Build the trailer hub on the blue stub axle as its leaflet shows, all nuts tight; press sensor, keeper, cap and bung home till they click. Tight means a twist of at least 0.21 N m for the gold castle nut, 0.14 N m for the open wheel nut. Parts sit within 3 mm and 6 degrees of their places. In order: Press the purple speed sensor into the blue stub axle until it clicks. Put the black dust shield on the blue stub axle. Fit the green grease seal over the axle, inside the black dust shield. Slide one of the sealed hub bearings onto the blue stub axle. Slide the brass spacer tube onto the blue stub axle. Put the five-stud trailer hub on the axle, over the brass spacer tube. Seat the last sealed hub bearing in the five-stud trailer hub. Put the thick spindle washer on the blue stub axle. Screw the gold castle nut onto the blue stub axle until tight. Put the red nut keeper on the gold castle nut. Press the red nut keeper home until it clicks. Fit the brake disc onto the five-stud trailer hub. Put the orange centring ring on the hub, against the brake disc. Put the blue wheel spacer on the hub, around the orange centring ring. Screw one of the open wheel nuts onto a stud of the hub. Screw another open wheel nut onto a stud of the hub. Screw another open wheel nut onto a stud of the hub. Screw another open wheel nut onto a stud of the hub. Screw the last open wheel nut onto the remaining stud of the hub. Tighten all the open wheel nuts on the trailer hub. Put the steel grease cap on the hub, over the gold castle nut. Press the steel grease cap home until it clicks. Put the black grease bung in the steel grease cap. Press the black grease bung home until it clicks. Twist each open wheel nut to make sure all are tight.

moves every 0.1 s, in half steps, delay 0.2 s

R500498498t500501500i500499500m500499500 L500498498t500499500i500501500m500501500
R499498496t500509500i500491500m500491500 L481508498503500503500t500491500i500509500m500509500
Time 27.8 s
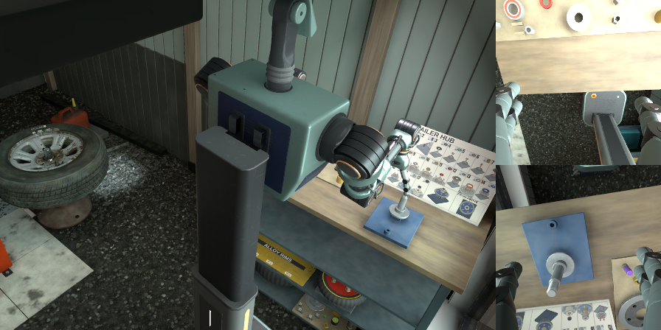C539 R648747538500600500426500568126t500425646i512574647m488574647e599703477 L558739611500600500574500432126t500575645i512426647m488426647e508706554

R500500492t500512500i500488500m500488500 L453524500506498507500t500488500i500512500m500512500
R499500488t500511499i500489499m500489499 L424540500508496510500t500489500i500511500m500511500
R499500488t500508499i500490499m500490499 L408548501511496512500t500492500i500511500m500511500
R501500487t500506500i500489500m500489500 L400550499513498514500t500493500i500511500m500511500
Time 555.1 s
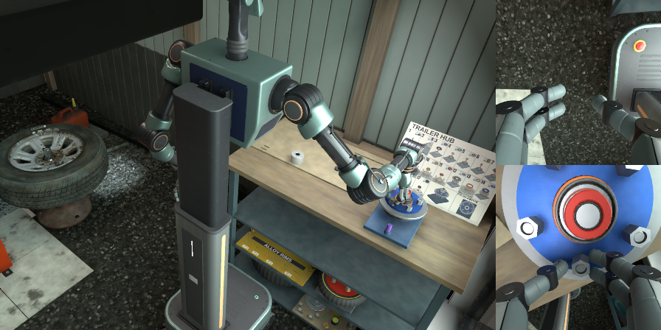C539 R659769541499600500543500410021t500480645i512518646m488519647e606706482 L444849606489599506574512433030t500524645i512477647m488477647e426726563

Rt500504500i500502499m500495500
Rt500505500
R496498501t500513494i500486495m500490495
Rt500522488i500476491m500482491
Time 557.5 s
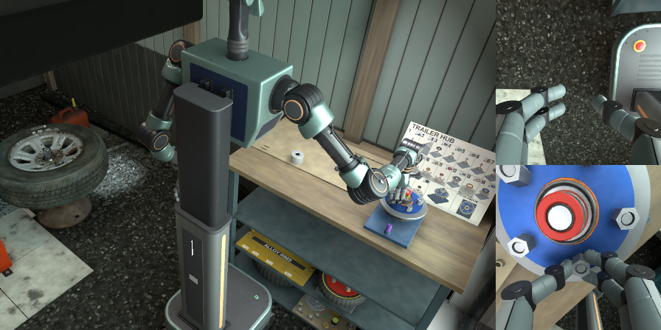C539 R659769541500600500508500400007t500488644i512514646m488510646e605705482 L444849606489599506574512433030t500524645i512477647m488477647e426726563

Rt500527482i500473486m500479488
R500494498
Rt500527483i500474487m500480489
R500494498502506500500
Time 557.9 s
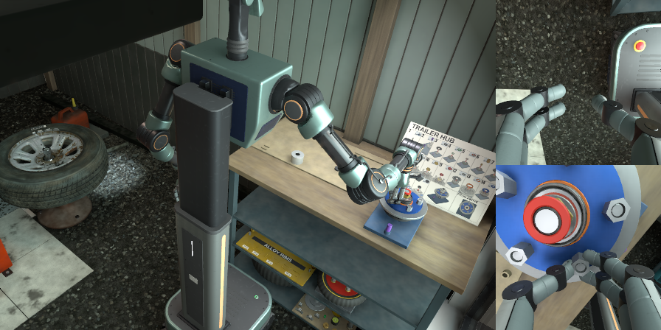C539 R659769541500600499495499400003t500490644i512513646m488508645e605706482 L444849606489599506574512433030t500524645i512477647m488477647e426726563

R500494498502516500500
R500494498502518498500
hold
hold
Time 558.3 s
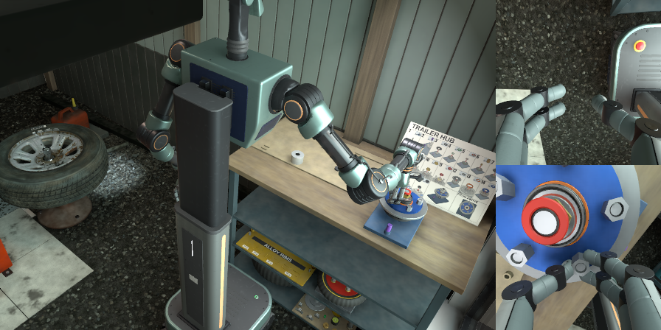C539 R659769541500600500490500400004t500489644i512513646m488508645e605706482 L444849606489599506574512433030t500524645i512477647m488477647e426726563

hold
hold
Rt500515492i500485494m500489495
Rt500501500i500499500m500499500
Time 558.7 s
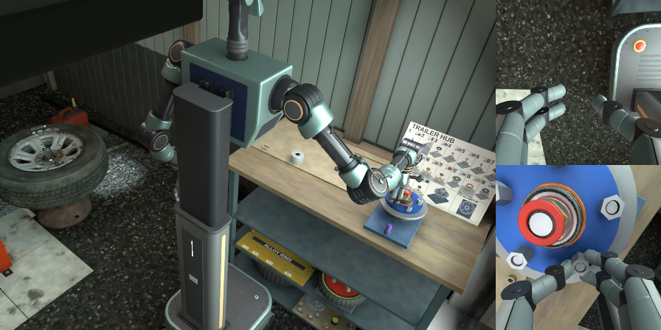C539 R659769541500600500486500401006t500488644i512514647m488508645e605705482 L444849606489599506574512433030t500524645i512477647m488477647e426726563

Rt500497501i500503501m500502501
Rt500496500i500505500m500504500
Rt500496500i500505500m500505500
Rt500494500i500505499m500509500
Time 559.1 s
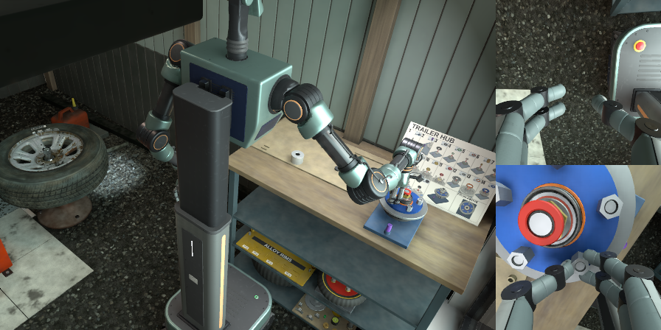C539 R659769540500600500486500401006t500488644i512514647m488508645e606705482 L444849606489599506574512433030t500524645i512477647m488477647e426726563

Rt500494501i500503500m500508501
Ri500502500m500506501
Rt500497501m500504501
hold
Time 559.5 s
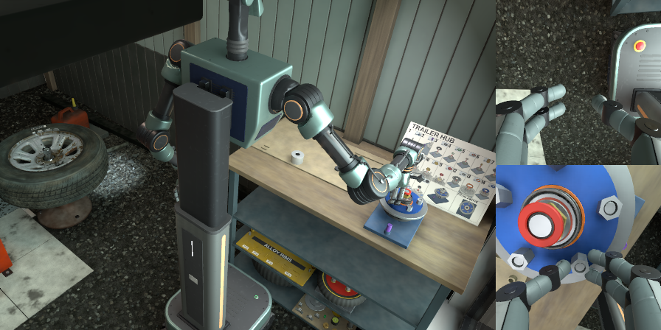C539 R659769540501600500486500401019t500482644i512519646m488516646e606705482 L444849606489599506574512433030t500524645i512477647m488477647e426726563

hold
hold
R498480500
R498450500
R501436496500490500500
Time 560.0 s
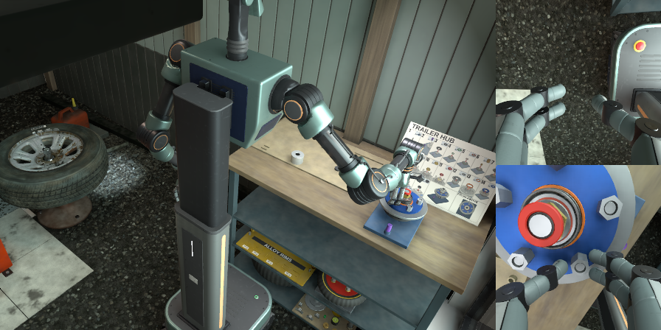C539 R659769540501600500486500401023t500479645i512520647m488520646e606705482 L444849606489599506574512433030t500524645i512477647m488477647e426726563

R504444489500470500500
R508464482500452500500
R511482477500440500500
R513494477500434500500
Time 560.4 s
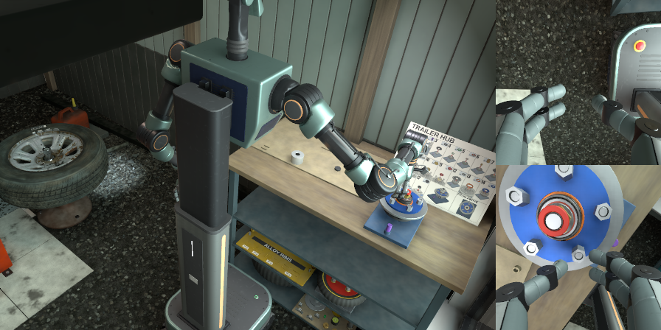C539 R660758539501600500496500400023t500479645i512520647m488520646e609698478 L444849606489599506574512433030t500524645i512477647m488477647e426726563

R516498478500432500500
R516498480500430500500
R519498482500430500500
R519498484500430500500
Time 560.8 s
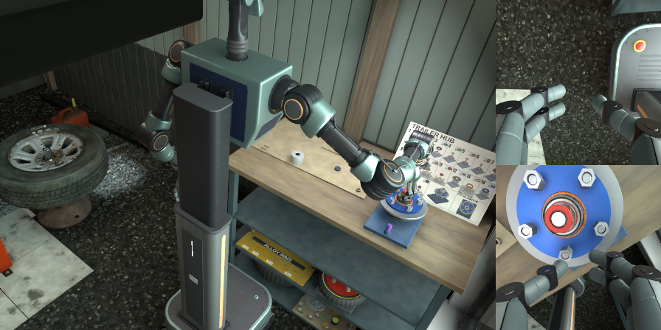C539 R663756535501600500540500408023t500479645i512520647m488520646e611692474 L444849606489599506574512433030t500524645i512477647m488477647e426726563

R522496487500432500500
R525496491500430500500
R525498493500432500500
R523500495500430500500
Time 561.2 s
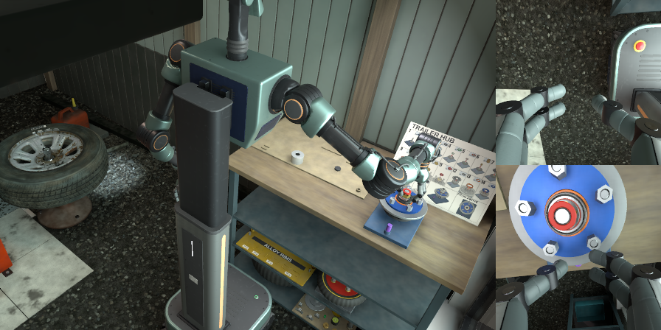C539 R667756531500600500579500439023t500479645i512520647m488520646e612690474 L444849606489599506574512433030t500524645i512477647m488477647e426726563

R524498499500430498500
R525496501500432498500
R523498503500432500500
R524498507500432500500
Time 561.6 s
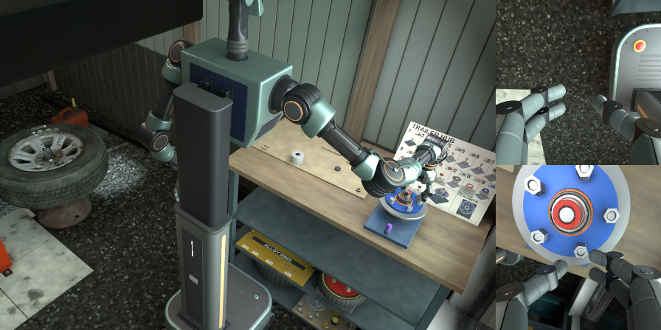C539 R673756530500600500599500485023t500479645i512520647m488520646e613693478 L444849606489599506574512433030t500524645i512477647m488477647e426726563

R525498511500430500500
R523496511500430498500
R521496514500430498500
R518498517500432500500
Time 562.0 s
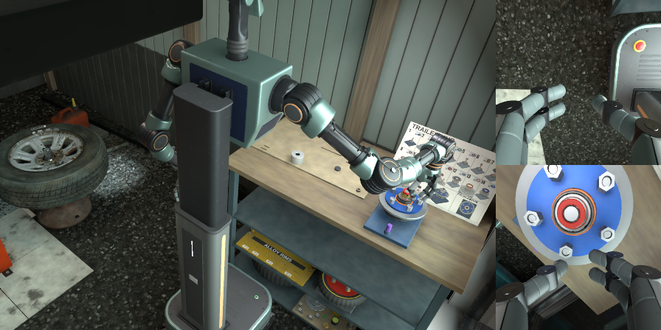C539 R679756531499600500594501533023t500479645i512520647m488520646e614697485 L444849606489599506574512433030t500524645i512477647m488477647e426726563

R516498519500430500500
R514498519500432498500
R513498522500432498500
R511510520500438500500
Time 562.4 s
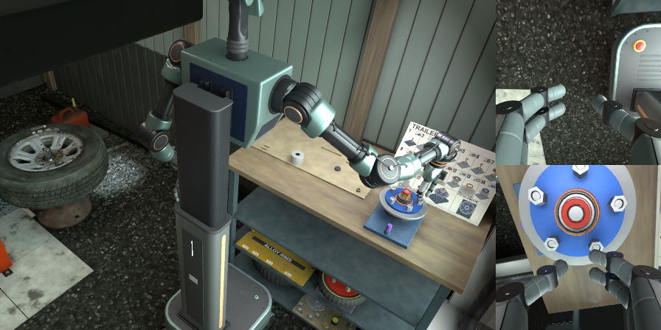C539 R683756535499600500566501575023t500479645i512520647m488520646e616699494 L444849606489599506574512433030t500524645i512477647m488477647e426726563

R508532517500454500500
R504548511502472500500
R501554504
R500544498500496498500
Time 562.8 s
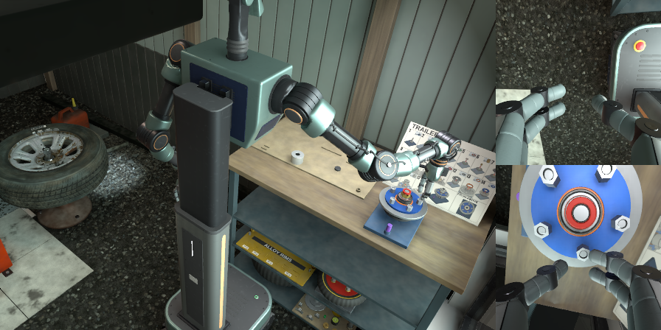C539 R686760539499600500530500596023t500479645i512520647m488520646e616701502 L444849606489599506574512433030t500524645i512477647m488477647e426726563

hold
R498500498
hold
hold
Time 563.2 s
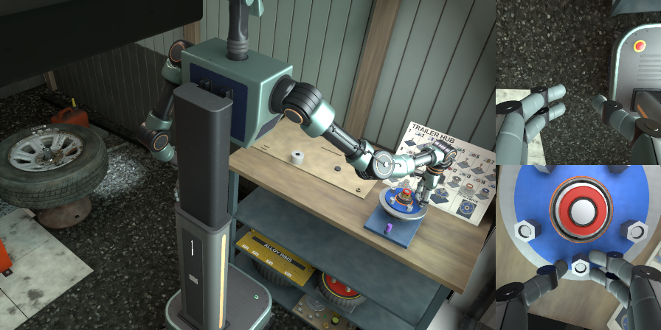C539 R687769539499600500524500597023t500479645i512520647m488520646e615703506 L444849606489599506574512433030t500524645i512477647m488477647e426726563

R496498499t500505500i500495500m500495500
R496500499
Rt500505500i500495500
Rt500505500i500499500m500495500
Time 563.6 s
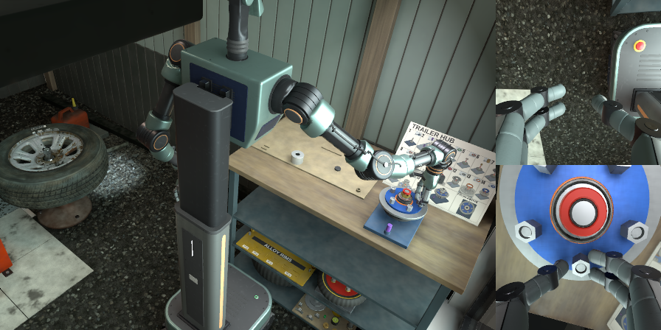C539 R687769539500600500524500597019t500481645i512518647m488518647e615703505 L444849606489599506574512433030t500524645i512477647m488477647e426726563

Rt500505500m500495500
Rt500501500i500498500m500498500
Rt500513494i500487495m500490496
Rt500523487i500478491m500481491
Rt500524486i500478490m500480490
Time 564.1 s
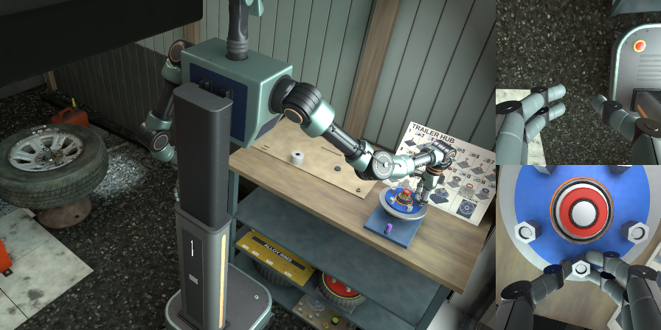C539 R687769539500600500524500597013t500486646i512517647m488514647e615703505 L444849606489599506574512433030t500524645i512477647m488477647e426726563

Rt500525486i500479491m500480491
R498496498500502500500t500526485i500478490m500480490
R498496498500512498500m500479490
R496496501500520498500t500527484i500477489
